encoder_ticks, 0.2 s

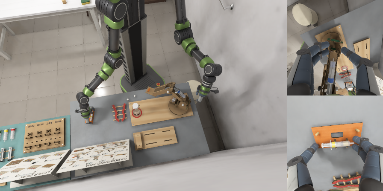R joints 82 7 71 33 -51 124, 191 -673 822, 0 0 -100, -75 66 0, 88, tips 0 -53 145, 12 52 147, -12 52 147. L joints -18 28 81 27 -74 142, 645 -23 1065, 3 -6 -100, 55 -84 7, 30, tips 0 24 145, 12 -23 146, -12 -23 146. Torso joints 780. Base. Camera 721 -547 2096, -29 23 -93, 64 77 -1
2983,2124,2861,2425,1472,3464,88,0,-53,145,12,52,147,-12,52,147,1842,2365,2971,2358,1204,3666,30,0,24,145,12,-23,146,-12,-23,146,780,0,0,2048

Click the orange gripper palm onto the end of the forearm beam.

2984,2125,2859,2426,1473,3463,86,0,-51,145,12,50,147,-12,50,147,1842,2365,2971,2358,1204,3666,30,0,24,146,12,-23,146,-12,-23,147,780,0,0,2048
